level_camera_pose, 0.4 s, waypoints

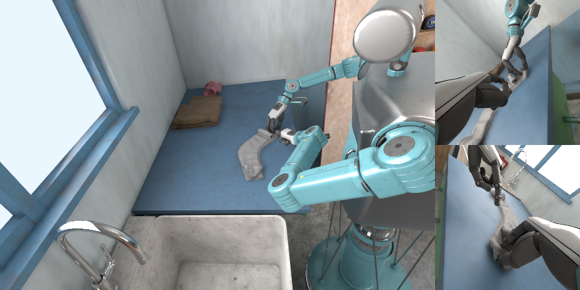R 155 765 1049, -14 98 -10, -81 -18 -56, 11, tips 15 30 125, 21 55 126, 4 57 126. L 174 744 885, -19 94 29, 51 34 -79, 0, tips 33 -78 95, 29 -110 121, 5 -40 64. Base. Camera 1634, -11 61 79, 99 17 0
R539691512486598490419482444011t500500500i500500500m500500500 L543686471481594529551534421000t500500500i500500500m500500500 B500500500

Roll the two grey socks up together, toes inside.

R538692511479597485420474445000t500509500i500492499m500491500 Lt500499500m500501501
